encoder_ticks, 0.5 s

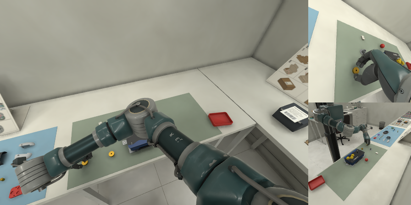R joints 72 -10 -102 87 -135 107 -49, 435 182 29, 0 -1 -100, 85 -53 0, 27, tips 14 26 124, 23 67 126, 6 67 126, -10 42 57, -22 41 52. Torso joints 687. Base. Head -20 46. Camera 130 -28 608, 65 -24 -72, -34 -94 0
2871,1933,890,3040,516,3261,1486,27,14,26,124,23,67,126,6,67,126,-10,42,57,-22,41,52,687,0,0,2048,1819,2569

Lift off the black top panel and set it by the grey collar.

2915,1940,955,2983,721,3373,1765,52,15,12,124,23,82,126,6,82,126,-10,41,65,-21,39,58,687,0,0,2048,1819,2569
